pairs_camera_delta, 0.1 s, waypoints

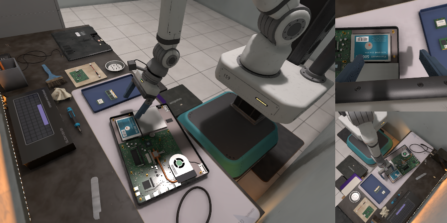R -132 -25 679, -57 72 40, -48 -69 55, 104. Camera 577, 11 -67 -73

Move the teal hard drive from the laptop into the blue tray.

position x=+37 y=+27 z=-20 rotation rx=-0.6 ry=+1.1 rz=+1.2
